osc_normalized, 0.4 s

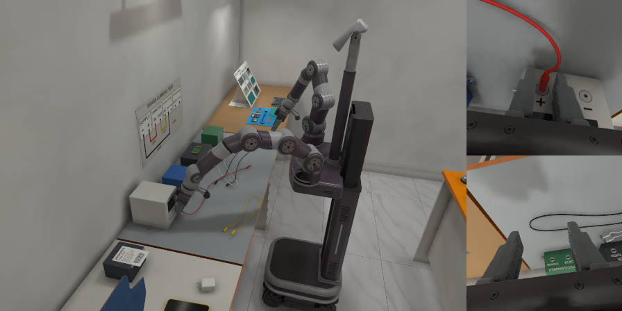R 291 -345 960, 43 0 -90, 0 100 0, 60. L 607 419 850, 36 0 -93, 0 100 0, 26. Base. Camera 71 1585 1869, 21 -84 -50, -97 -25 2

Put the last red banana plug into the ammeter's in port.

[0.000, 0.000, 0.000, 0.000, 0.000, 0.000, -0.28, -0.048, -0.005, 0.092, 0.001, 0.000, -0.004, 0.45, -0.001, 0.000, 0.002]
